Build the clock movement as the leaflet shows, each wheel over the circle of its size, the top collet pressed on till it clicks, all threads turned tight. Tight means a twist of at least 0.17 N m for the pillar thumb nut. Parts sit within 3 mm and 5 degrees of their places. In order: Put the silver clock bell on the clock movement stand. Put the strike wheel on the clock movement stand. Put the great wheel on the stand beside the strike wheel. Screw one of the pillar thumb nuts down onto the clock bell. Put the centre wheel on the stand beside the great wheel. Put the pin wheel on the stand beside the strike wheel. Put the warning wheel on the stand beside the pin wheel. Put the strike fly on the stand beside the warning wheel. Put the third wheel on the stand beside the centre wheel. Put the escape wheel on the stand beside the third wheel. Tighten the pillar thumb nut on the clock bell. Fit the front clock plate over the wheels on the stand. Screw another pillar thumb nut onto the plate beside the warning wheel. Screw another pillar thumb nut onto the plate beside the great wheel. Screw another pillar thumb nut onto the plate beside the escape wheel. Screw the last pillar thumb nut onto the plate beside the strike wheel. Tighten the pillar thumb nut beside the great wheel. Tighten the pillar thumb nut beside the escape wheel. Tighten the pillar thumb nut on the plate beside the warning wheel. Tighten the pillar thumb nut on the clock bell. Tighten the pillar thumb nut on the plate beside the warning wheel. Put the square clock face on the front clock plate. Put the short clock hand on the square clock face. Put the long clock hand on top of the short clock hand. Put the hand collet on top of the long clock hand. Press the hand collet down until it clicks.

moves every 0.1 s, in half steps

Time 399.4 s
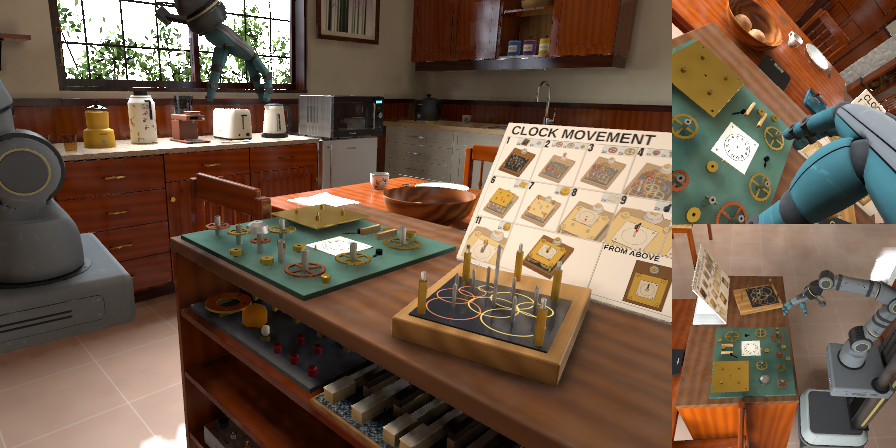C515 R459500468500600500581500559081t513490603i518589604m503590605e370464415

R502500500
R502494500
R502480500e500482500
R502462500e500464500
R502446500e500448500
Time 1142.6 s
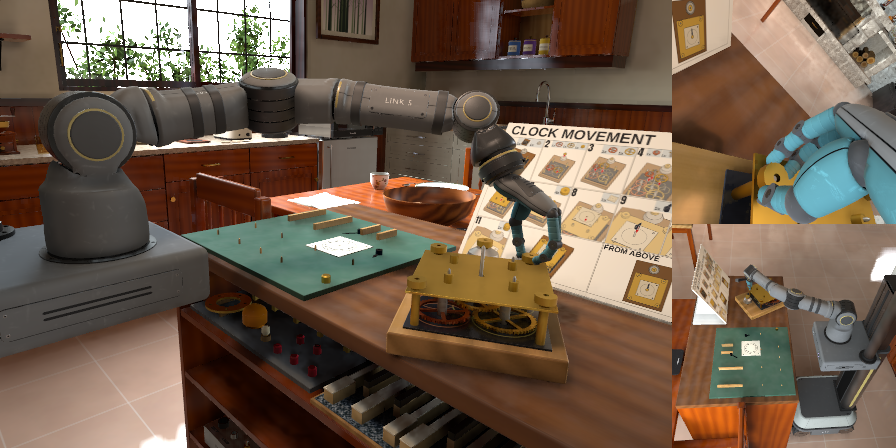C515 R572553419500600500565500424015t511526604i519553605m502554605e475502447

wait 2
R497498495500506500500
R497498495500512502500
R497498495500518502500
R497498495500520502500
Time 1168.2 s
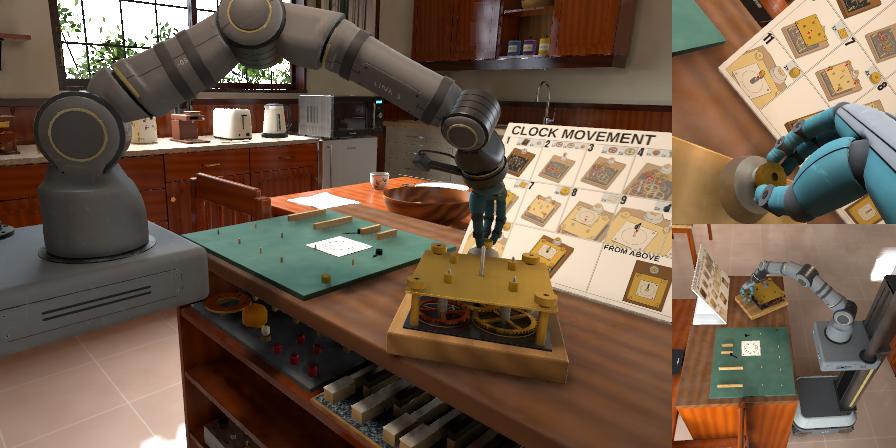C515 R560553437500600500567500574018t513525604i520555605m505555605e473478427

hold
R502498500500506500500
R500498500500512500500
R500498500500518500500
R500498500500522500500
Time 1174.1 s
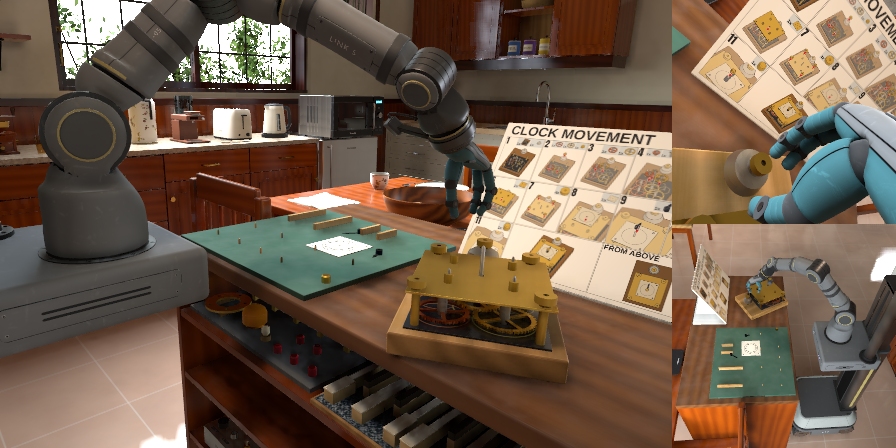C515 R549540432501600500583500556034t512516604i520562606m505562605e458462429

R433520475502446500500
R460542484
R481544493
R494530499
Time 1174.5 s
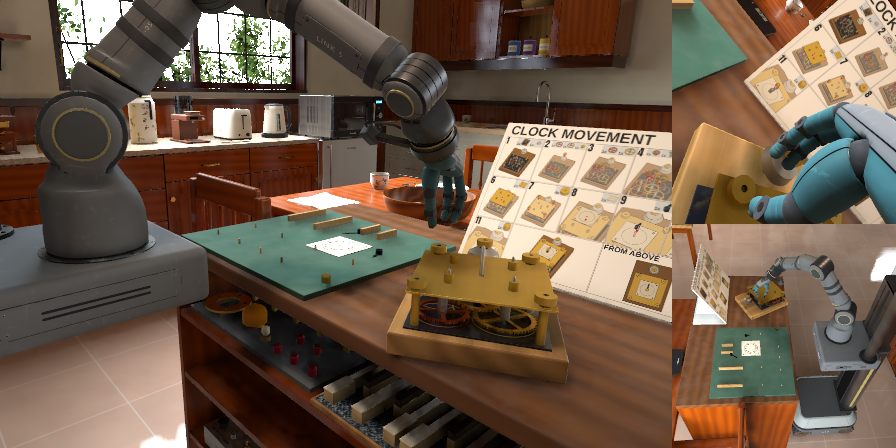C515 R540543429501600500568499573034t512516604i520562606m505562605e458461425

hold
R500504500
hold
hold
R502512500t500501500m500499500
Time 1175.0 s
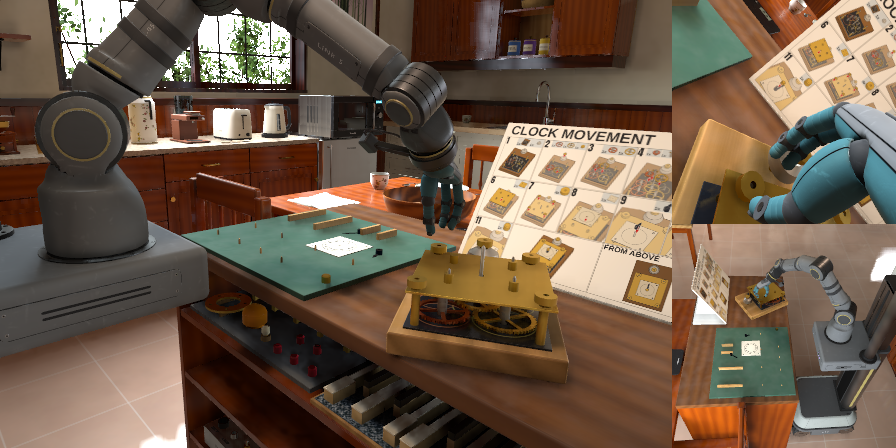C515 R540546429500600500567499574034t512516604i520562606m505562605e459461425

R502524502498500502500
R502532502
R500532502t500501500
R500528500
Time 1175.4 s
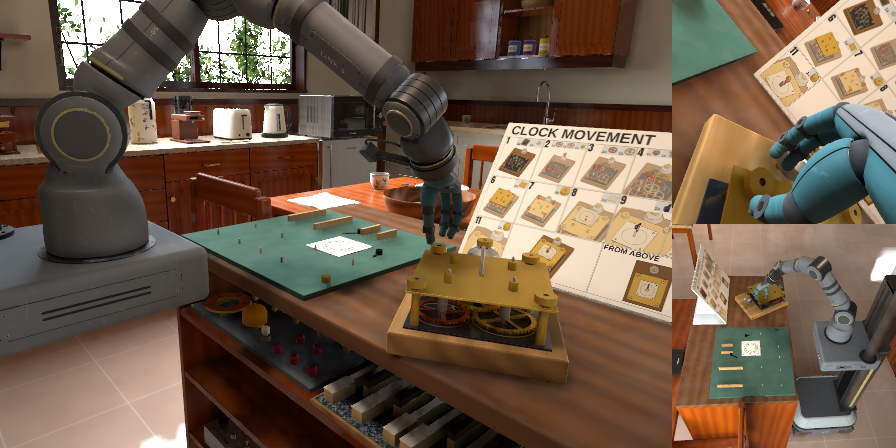C515 R540550429500600500567500574033t512516604i520562606m505562605e460463425

R500526500
R500518500
hold
hold
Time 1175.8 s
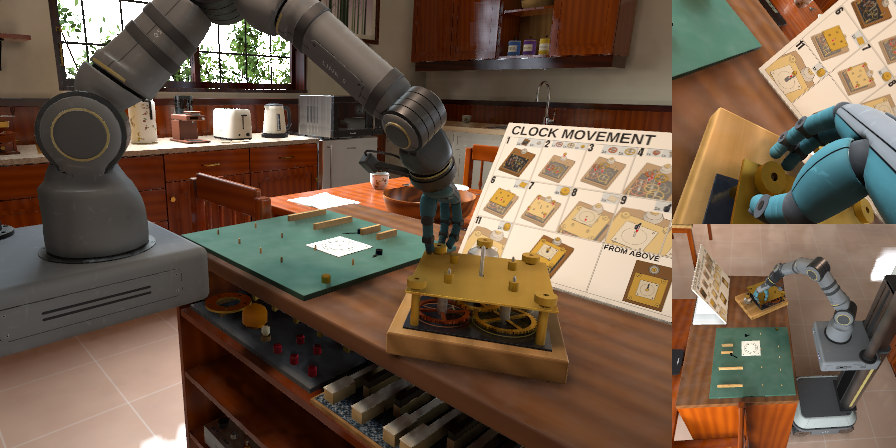C515 R540553429500600499567501574033t513517604i520562606m505562605e462464425

hold
R502500500500494500500
R502500500500488500500
R502500500502482500500
R500500500502482498500
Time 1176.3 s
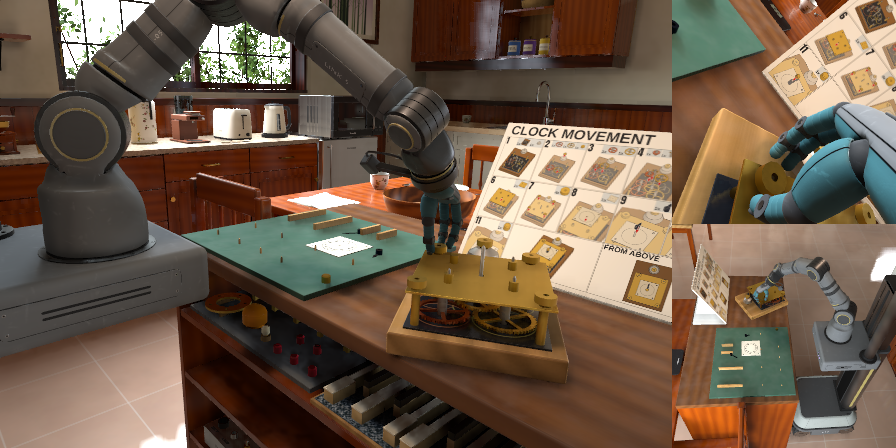C515 R540553429500600500564500577033t513517604i520562606m505562605e462464425

R500500500
hold
R500500500500498500500
hold
hold
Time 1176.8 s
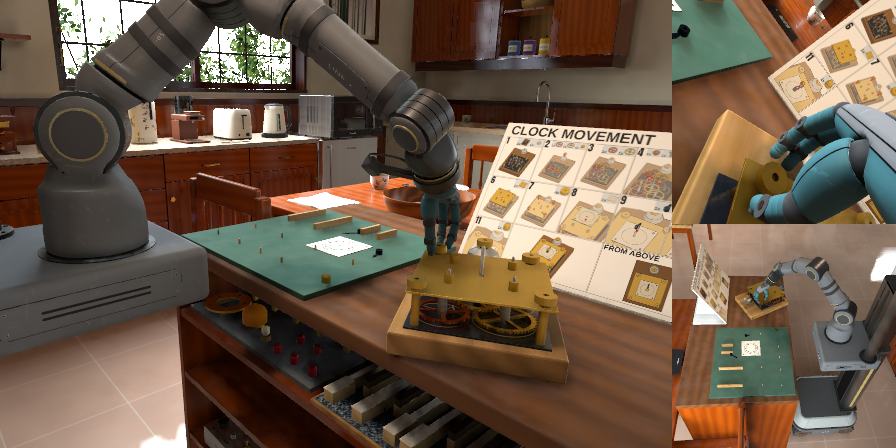C515 R540553429500600500559500580033t513517604i520562606m505562605e463465424

R502498500t500503500i500496499m501498500
Rt500505500i500494499m501496500
Ri500494500
Rt500504500m500496500
Rt500504500i500496500m500496500
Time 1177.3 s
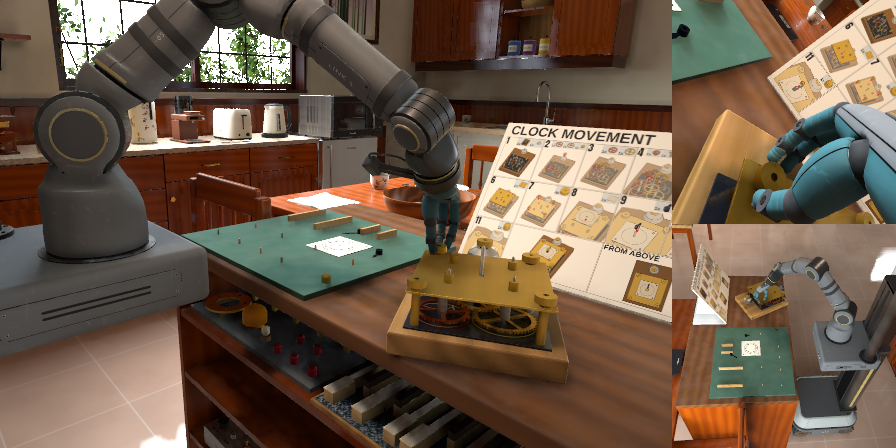C515 R540553429500600500559500580023t513521604i520556605m506558605e463465424

Rt500504500i500495500m500496500
Rt500504500i500495500m500496500
Rt500506498i499497499m499498499
Rt502518494i498492497m499492497
Rt503529487i498487494m499487493
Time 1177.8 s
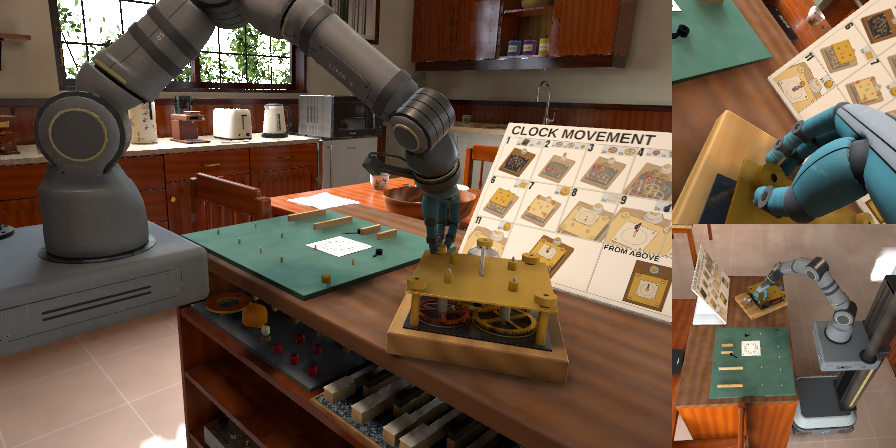C515 R540553429500600500559500580017t513525604i520554605m505555605e463465424

Rt504531486i498485494m499486493
Ri498484494m499485493
R502498500500502500500t503530486
R502498500500508500500
R502498500500514500500
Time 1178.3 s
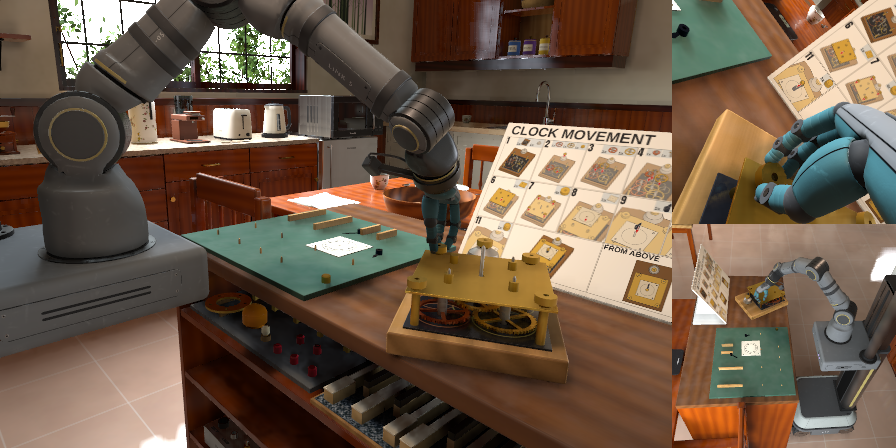C515 R540553429500600500560500580015t513526604i521552605m504554604e463465424

R500498500500520500500
R500498500500522500500
R500498500500524500500
R502498500500526500500t503527488i497487495m501487494
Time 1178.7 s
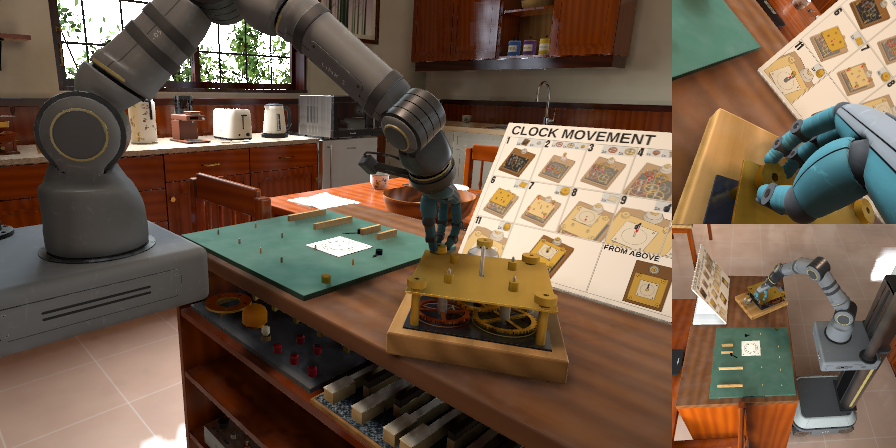C515 R540553429500600500569500573015t512526604i521552605m504554604e461464425

R502498500498528500500t504524490i497488496m501488495
R502498500498528500500t505526489
R502498500500526502500t506529487i496486495m500486494
R502498500500524500500t506530486i496485494m500485493
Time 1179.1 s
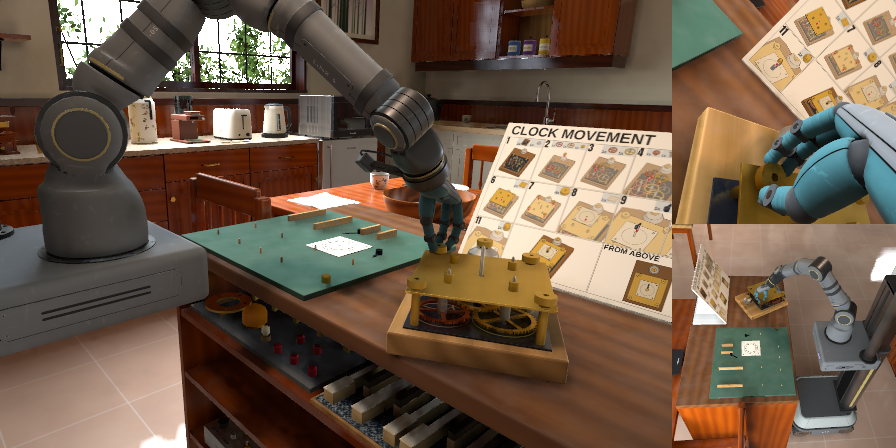C515 R540553429500600500579500562015t510526604i521552605m505555605e459462426

R502500498500522500500t507530486
R502498498500518500500t508530486
hold
hold
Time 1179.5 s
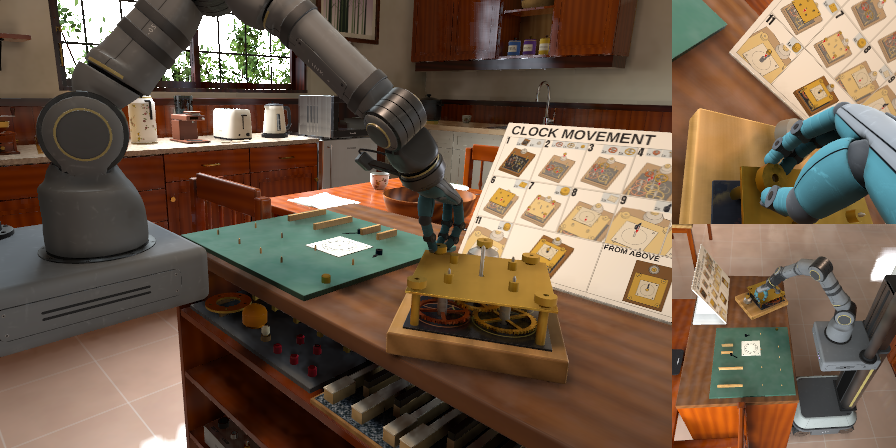C515 R540553429500600500584500554015t508526604i521552605m507555605e458461427

Rt511530486m498484493
hold
hold
R502498498500506500500
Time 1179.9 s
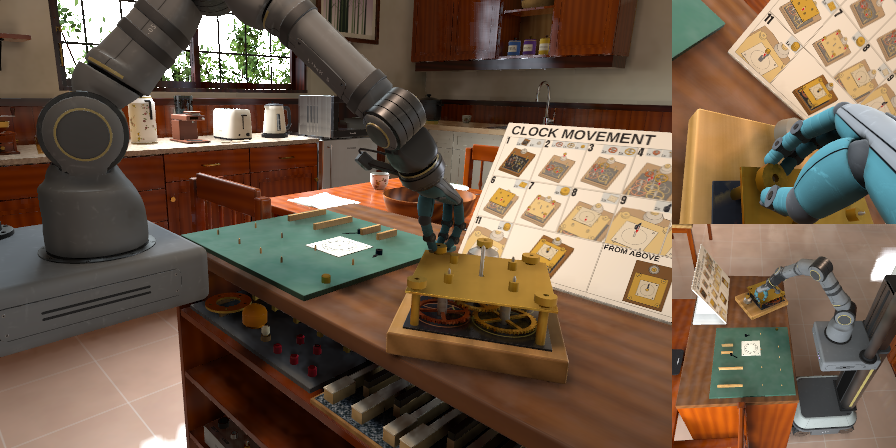C515 R540553429500600500585500553015t509526604i521552605m506555605e458461427

R502498498500512500500
R502498498500518500500t512530485m498484492
R503498496500522500500
R503498496500522500500
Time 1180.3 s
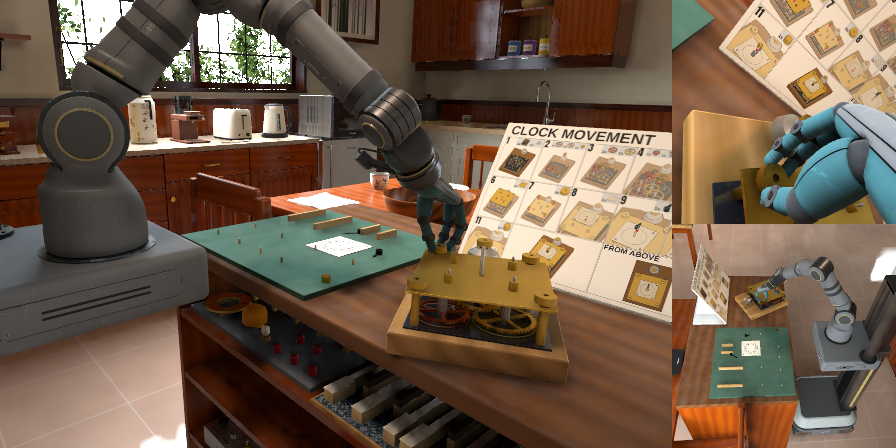C515 R540553429500600501589500546014t508526603i521552605m504555605e457460428

R503498496498520500500
Rt513530486i496485494
hold
hold
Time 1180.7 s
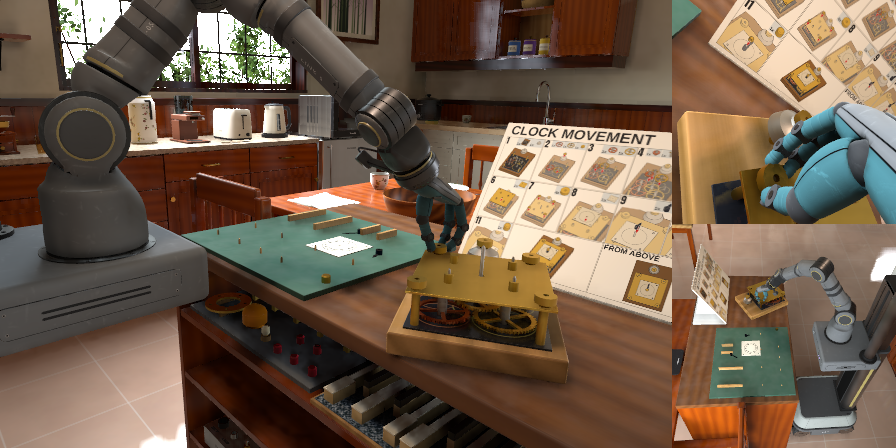C515 R540553429500600500592500540015t508526604i520552605m503554604e456460429

R505498497500504500500t514530485i497484493
hold
hold
R503498496
R500500500500500500500
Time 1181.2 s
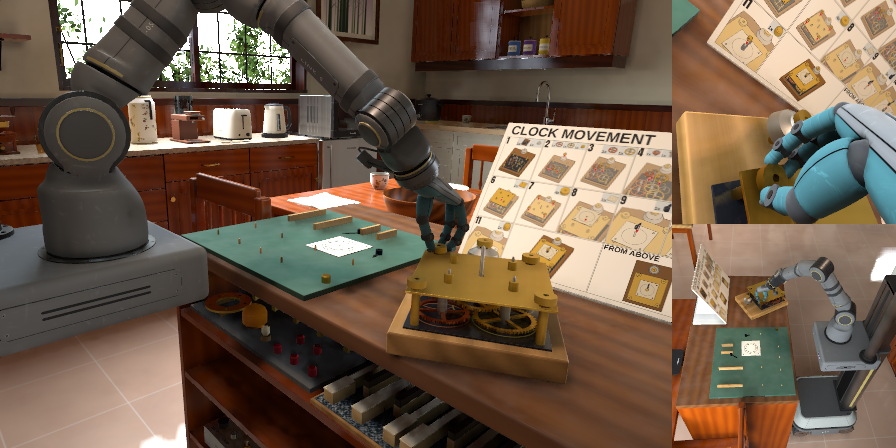C515 R540553429500600500592500539015t509526604i520552605m503554604e456460429

hold
Rt515531485m501485493
hold
Rt510520493i498490496m501490496
Rt501504499i499498499m500498499
R502500500t499499500i500501500m499501500
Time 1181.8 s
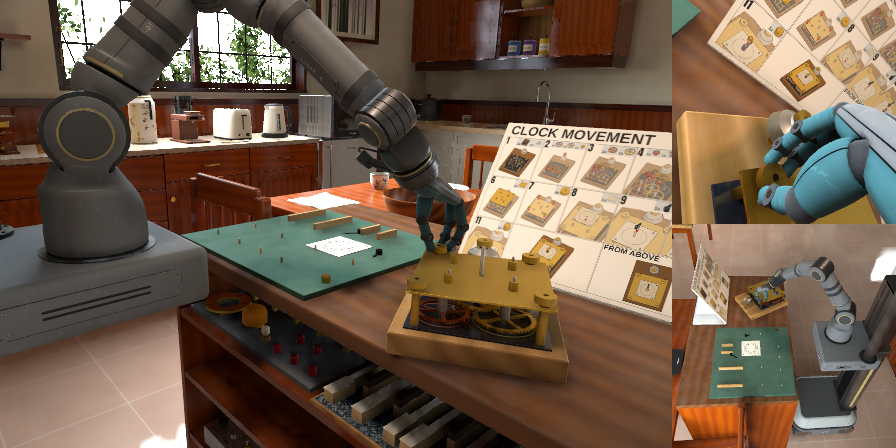C515 R540553429500600500592500540016t510525604i521552605m504555605e456460428

Rt499499500m499501500
Rt500498500i500502500m499502500
Rt501498500i499503500m500502500
Rt502492500i500508500m500507500
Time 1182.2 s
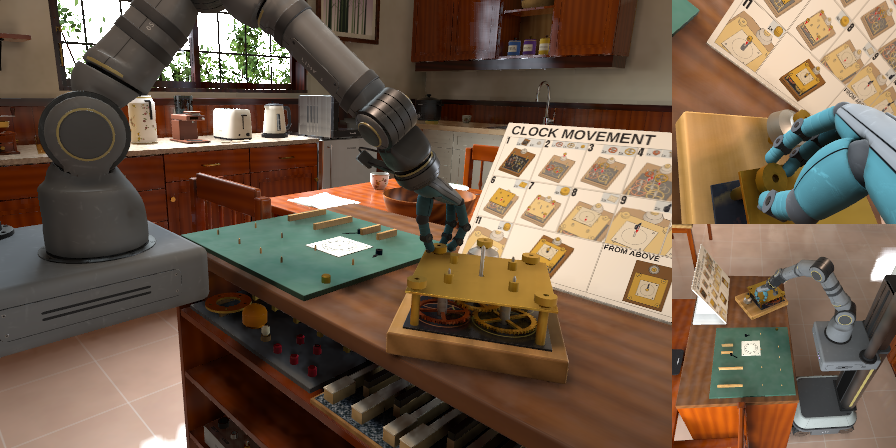C515 R540553429500600500592500539021t508523604i521555605m503557605e456460429

Rt503492500i499510500m501507500
Rt503494500i499507500m502504500
Rt502498500i499503500
R500492500
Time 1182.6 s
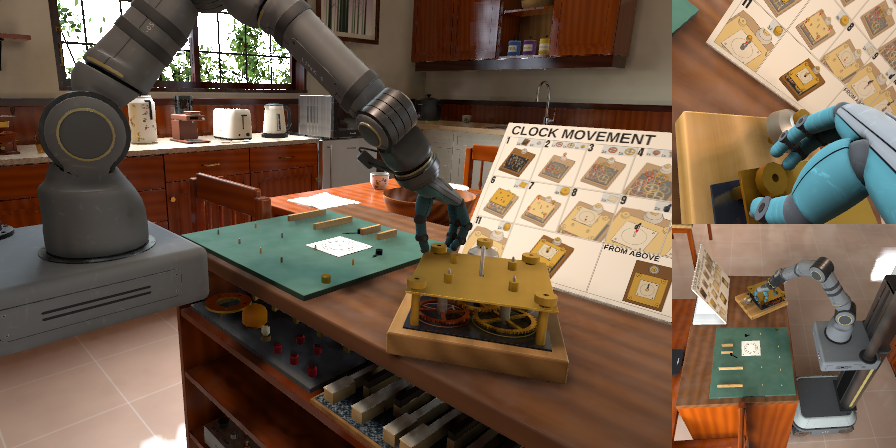C515 R540553429500600500592500539035t512516604i520563605m505563605e456460429

R500474498t501500500i500499500
R494462511502500502500
R478464543509494505500
R457482579517488508500
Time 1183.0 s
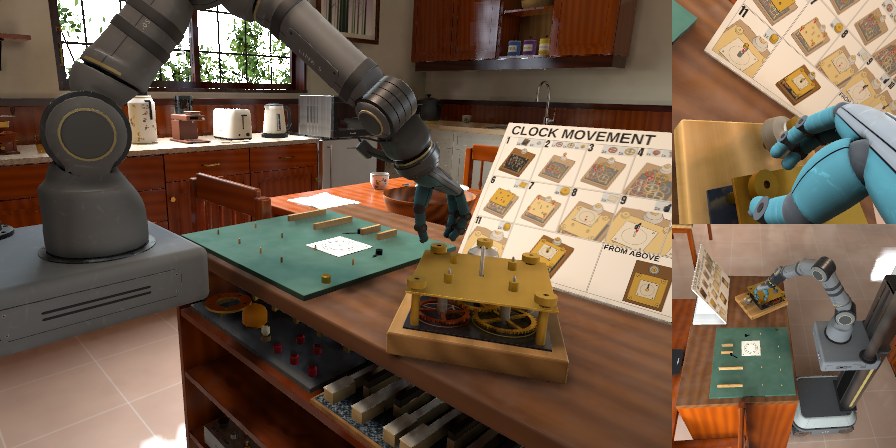C515 R539549431499600501592500540035t512516604i520563605m505563605e453458429

R438502611525482511500
R430520628529480512500
R427528637532480515500
R424532641532480515500
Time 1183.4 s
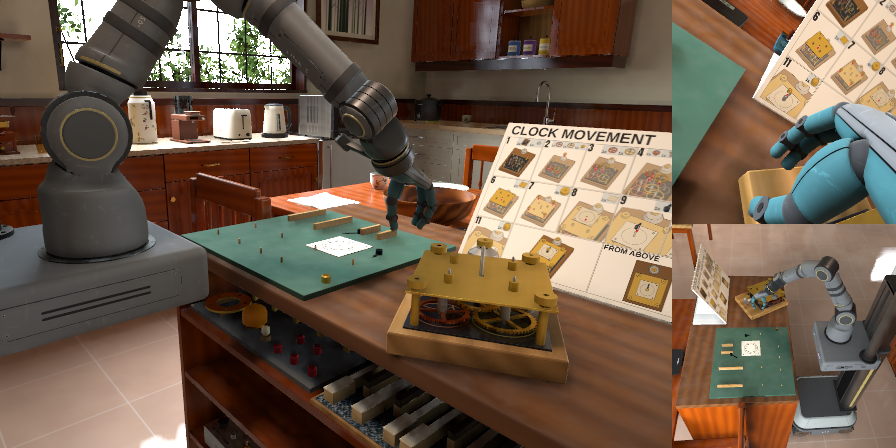C515 R529551450492599515587499549035t512516604i520563605m505563605e450456429

R424532641532480516500
R424534639530478516500
R424532639530478516500e515520534
R427534637530478518500
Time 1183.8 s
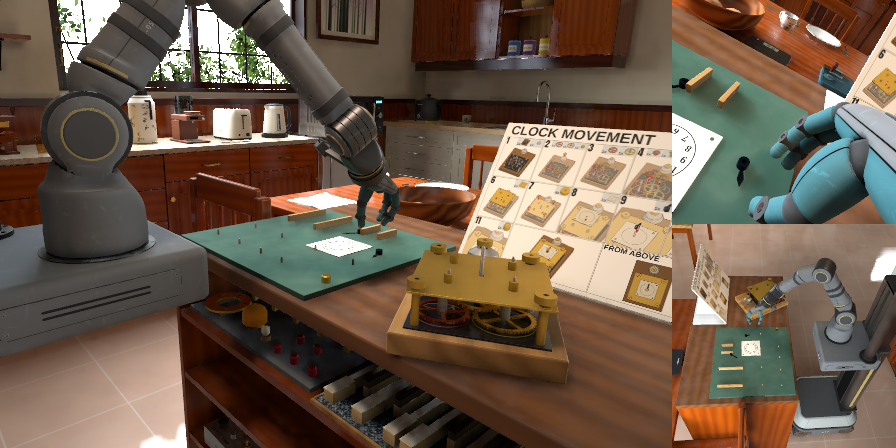C515 R517556472481594530581498558035t512516604i520563605m505563605e451458432

R427532633530480518500
R437534619526482516500
R454538585519488511500
R473538551511492506500
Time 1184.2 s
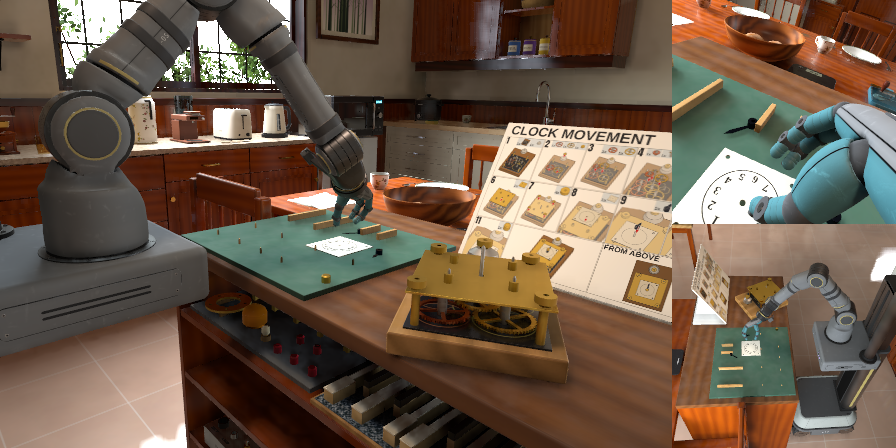C515 R506561492470587540575496566035t512516604i520563605m505563605e455463439

R487528522
hold
hold
hold
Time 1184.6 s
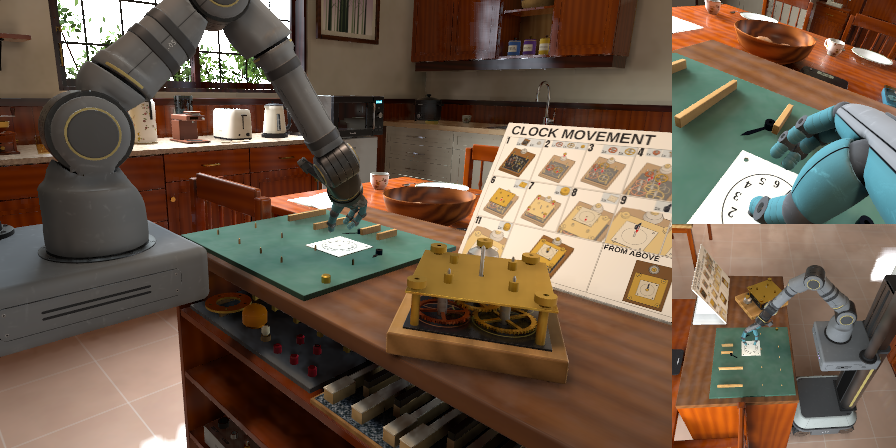C515 R504564495468585542574495567035t512516604i520563605m505563605e457465440

hold
Rt500495500i500505500m500505500
R502500500t500490500i500511500m500511500
Rt500484500i500516500m500516500
Rt500482500i500518500m500518500
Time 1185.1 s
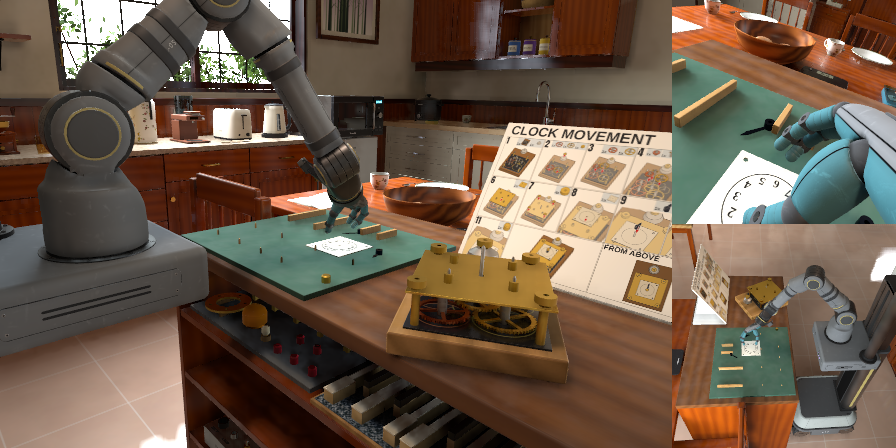C515 R504565495468585542574495567058t512504604i520575605m505575605e457465440

Rt500482499i500515500m500518500
hold
Ri500506499
hold
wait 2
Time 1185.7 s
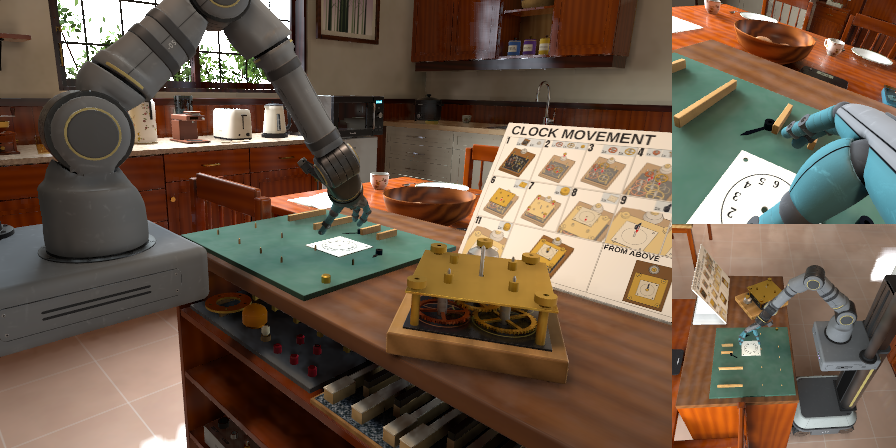C515 R504565495468585541574495567081t512489603i520589604m505590605e457465440

R500502498
R500506498
R500510498
R500514498502500500500
R500514498
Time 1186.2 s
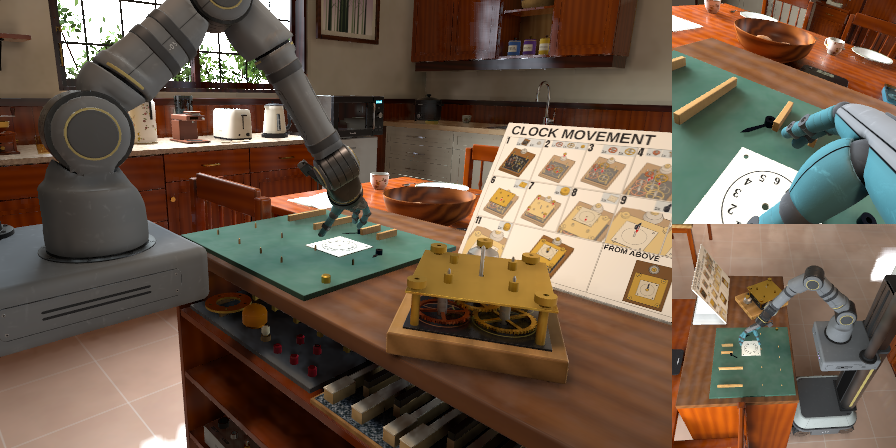C515 R504566495468585542574495567081t512489603i520589604m505590605e458466441

R500516498
R498516498
R498516498
R500514498
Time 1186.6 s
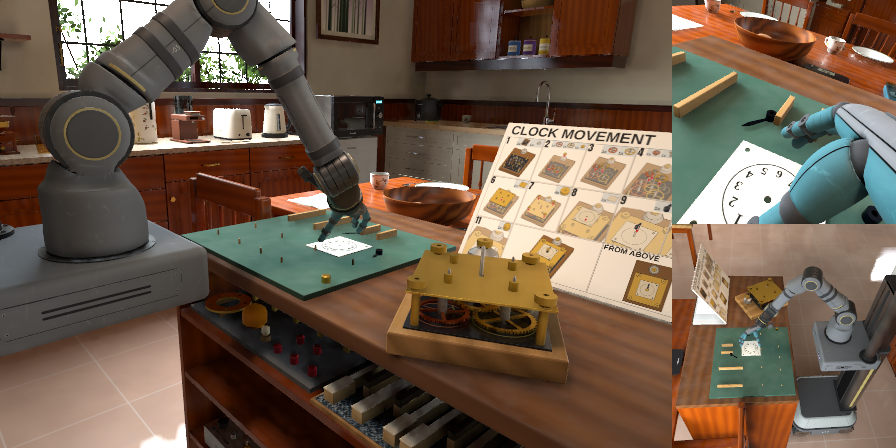C515 R504568495468585542574494567081t512489603i520589604m505590605e459467441

R500514498
R500516500
R500516500
R500516500
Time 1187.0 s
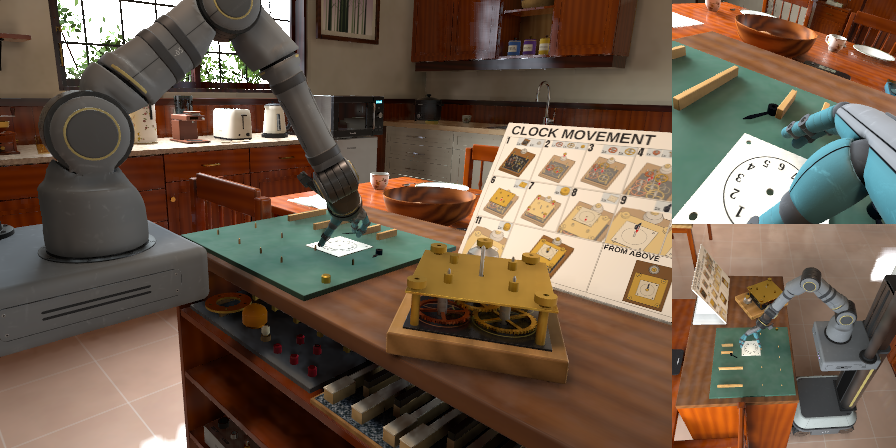C515 R504571495468585542574495567081t512489603i520589604m505590605e460469442

R500514500
R500516500
R500512500
hold
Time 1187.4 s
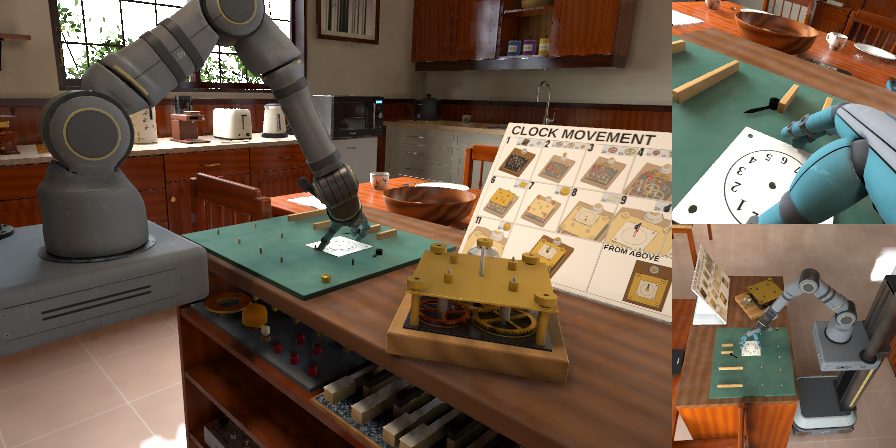C515 R504573495468585542574494567081t513489603i520589604m506590605e461470442

R500498500
hold
hold
hold
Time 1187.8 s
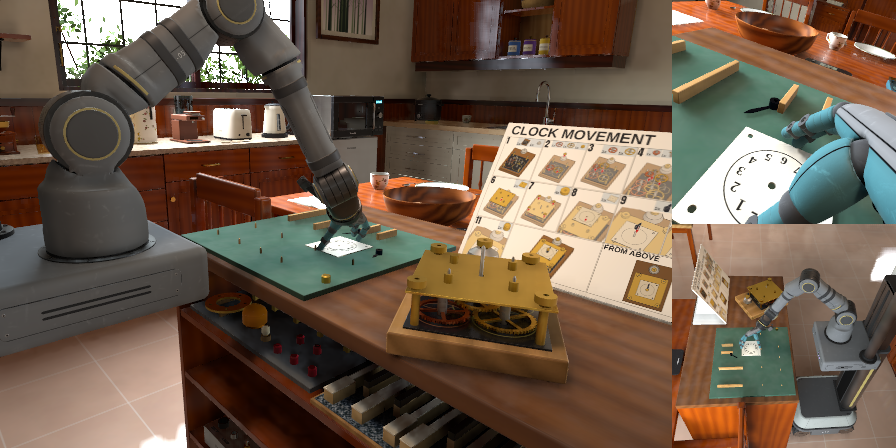C515 R504573495468585542574495567081t513489603i520589604m505590605e461470442

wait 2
R502500500t499504501i500496501m500495500
Rt499505501i500495501m500494500
R502502500i500495500
Rt499507501i500499499m500494500
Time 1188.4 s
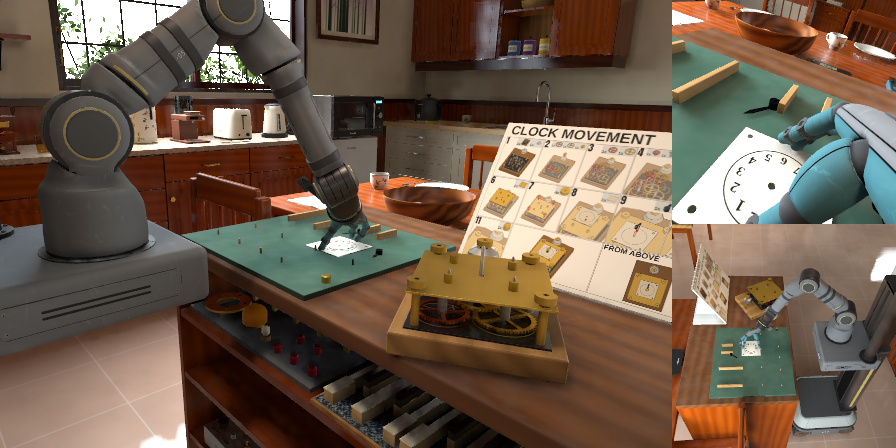C515 R504573495468585542574495567079t513492604i520581607m505586605e461470442

R500504500i500501499m500499501
Rt499503501i500503499
hold
Rm500499500
R500502500t499504501i501507498
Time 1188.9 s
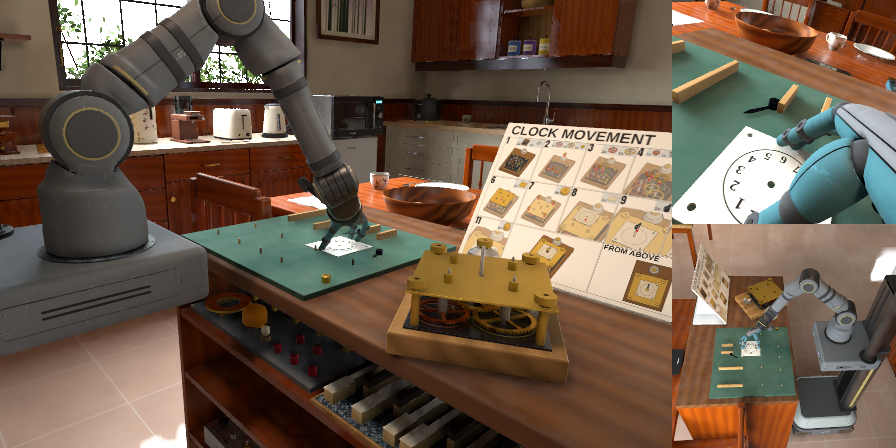C515 R504573495468585542574494567077t514493604i519579607m506587605e461470442

Rt499510502i500504499m499496501
Rt499517502i500501500m499492501
Rt499520502i500497501m499490501
hold
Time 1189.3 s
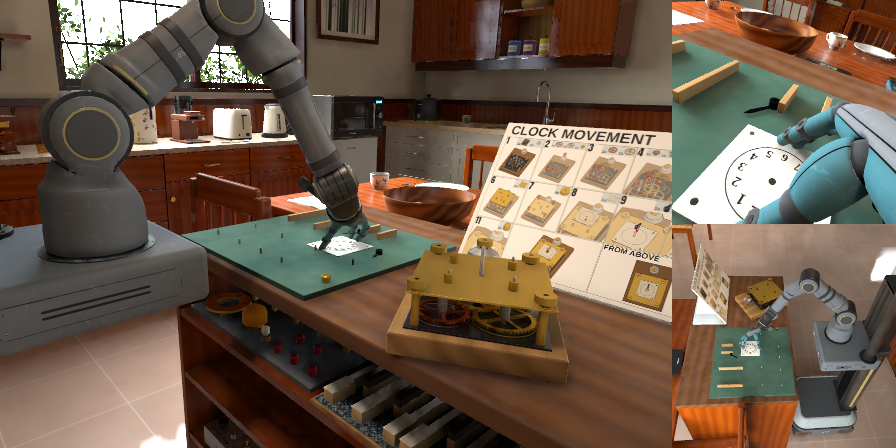C515 R504573495468585542574495567075t515497605i520580607m505590605e461470442

hold
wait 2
R500486500
R500472500
R502446500
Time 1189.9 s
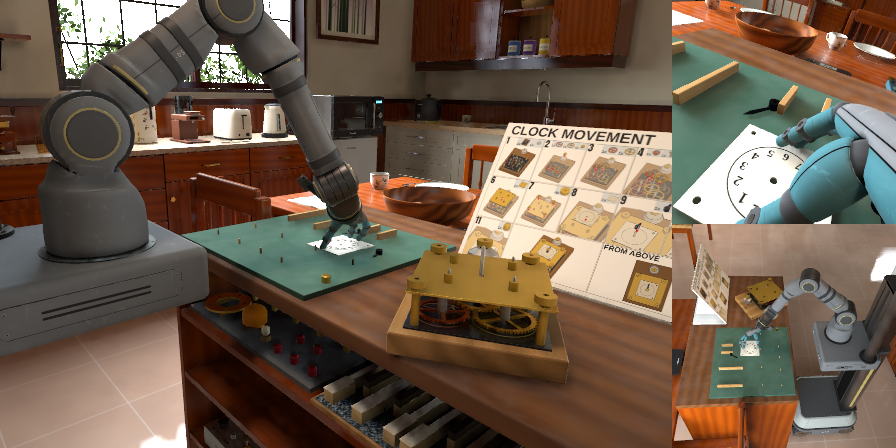C515 R504572495468585542574495567074t514498605i520578607m505591605e460469442

R500428500
R502424500
R500434500
R500458498
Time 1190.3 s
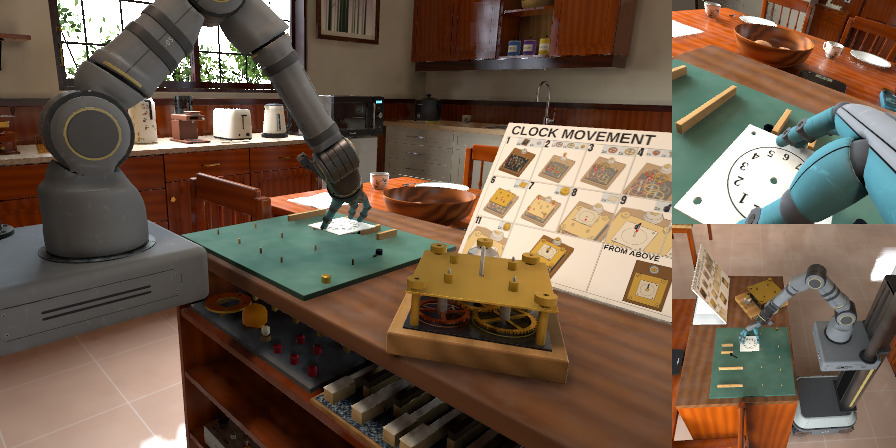C515 R504561495468585542574494567074t514498605i520578607m505591605e455463439

hold
hold
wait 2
R502498498
R509492493498500500500
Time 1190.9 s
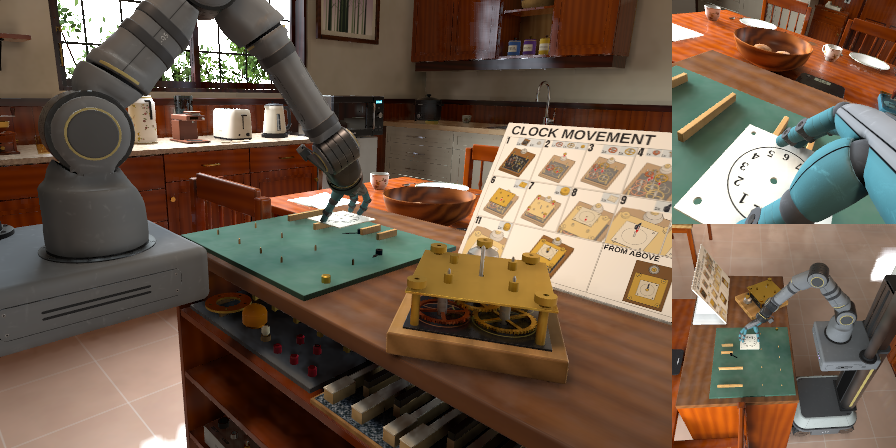C515 R504558495468585542574495567074t513498605i520578607m505591605e454462438

R519482482495504495500
R535468464487510492500
R551458438482520487500e475470462
R567452410476534487500e471464446
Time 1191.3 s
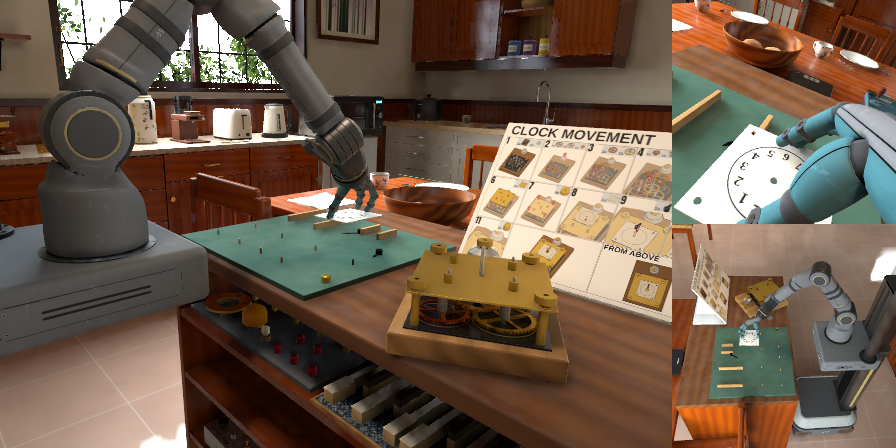C515 R508555490473588539577496564074t514498605i520578607m505591605e452459436

R578450386472550486500e467462435
R582450374471560488500e464464437
R573454379475560491500e467472449
R563460396479556491500e472480466
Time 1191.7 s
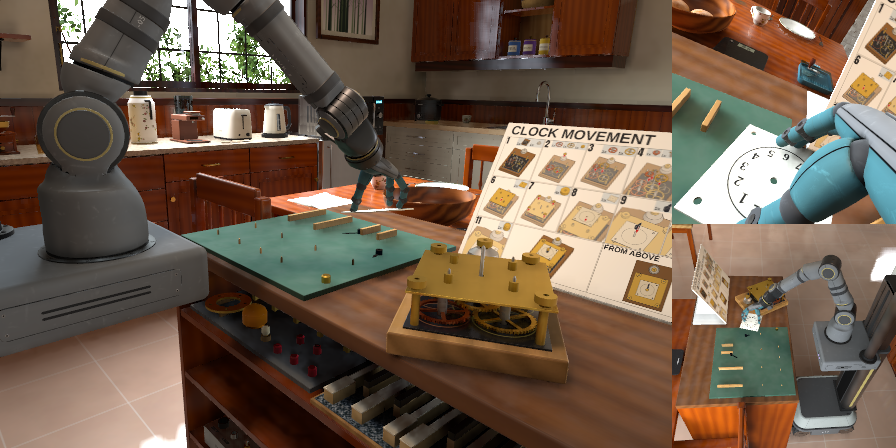C515 R521547472489595531592498540074t514498605i520578607m505591605e447454426

R550466414483548494500e476486485
R542470429486542496500e480490499
R539472437488538498500e483494510
R537472438490536499500e486496516
